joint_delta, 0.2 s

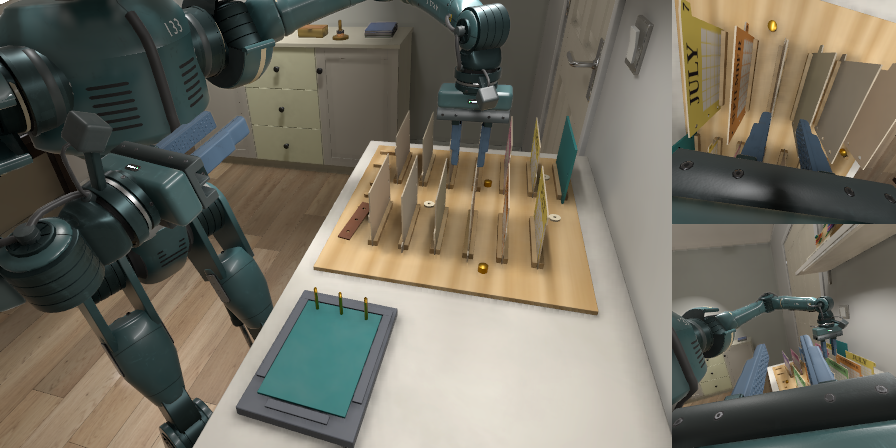R joints 64 63 -69 117 2 45 -100, 373 -70 339, -11 97 20, 99 10 5, 40. L joints 118 57 -124 94 -76 78 143, 480 341 161, 1 -1 -100, -93 -37 0, 32. Torso joints 422. Base. Camera 768 -346 521, -54 62 -56, 78 63 -6

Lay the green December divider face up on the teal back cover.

R553458410489551444529500 B500500500
